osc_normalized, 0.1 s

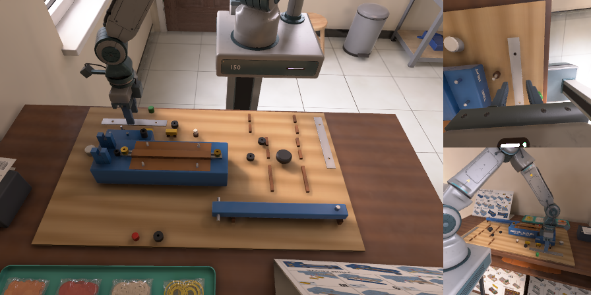R 368 -373 43, 0 0 -100, -100 1 0, 38. Base. Camera 978 -125 646, -63 2 -77, 0 100 3

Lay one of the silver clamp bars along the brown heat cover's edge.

[0.001, -0.001, -0.026, 0.000, 0.000, 0.000, 0.32, 0.000, 0.000, 0.000]
